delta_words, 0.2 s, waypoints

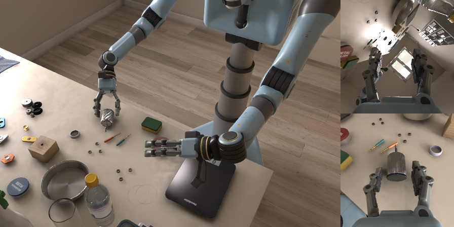R -250 807 809, 4 50 -86, -100 1 -4, 64. L -50 672 526, -91 34 23, -41 -77 -49, 66. Camera 835, 0 70 71, 100 0 0

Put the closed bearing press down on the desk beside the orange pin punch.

R right 0 L right 0 tipaway 0 open 1
